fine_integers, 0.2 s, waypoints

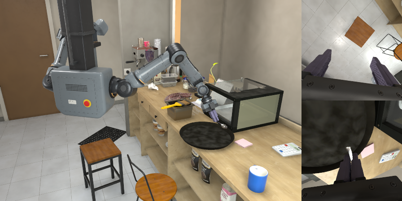R 256 -758 124, -17 -46 -87, 57 -77 30, 7. L 534 381 380, 5 -6 -100, -34 -94 4, 94. Base. Camera -1189 -737 792, 90 25 -36, 27 -96 -2
25634,-75771,12420,25844,7605,-4274,697,53381,38066,37971,30462,-5311,930,9400,0,0,0

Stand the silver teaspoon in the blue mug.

22831,-77220,14050,26063,5510,-3604,0,53388,38066,37974,30471,-5313,920,9400,1,6,1
